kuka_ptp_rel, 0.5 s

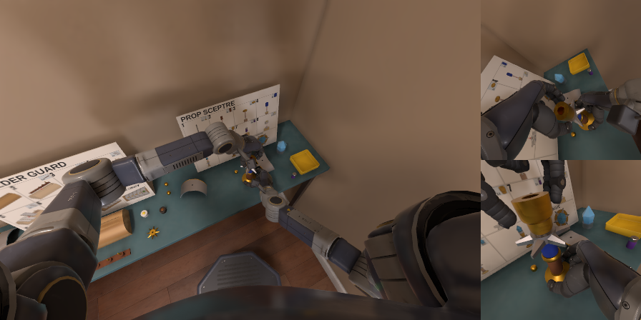R joints 90 18 -132 75 -54 -28 145, 475 -99 815, 46 55 -69, 78 -63 1, 29, tips 21 18 125, 18 77 125, 7 45 63, -10 42 56, -22 42 51. L joints 14 58 -88 79 50 -49 14, 475 -95 965, 0 0 -100, -56 83 0, 46, tips 15 -16 125, 24 -77 125, 7 -77 125, -10 -42 63, -22 -40 57. Torso joints 724. Base. Camera 98 -8 1572, 53 -7 -84, -12 -99 0

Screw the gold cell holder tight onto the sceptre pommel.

R: PTP_REL {A1 0.05, A2 -0.15, A3 0.05, A4 -0.29, A5 -0.40, A6 0.17, A7 0.29}
R: GRIP(13.3)
L: PTP_REL {A1 -16.14, A2 -6.98, A3 10.64, A4 -1.55, A5 -33.40, A6 -31.42, A7 58.02}
L: SET_ring({ring_x 0.0, ring_y 0.8, ring_z 1.2})
L: SET_little({little_x -0.7, little_y -0.1, little_z 1.1})
SET_torso({t1 1.2})
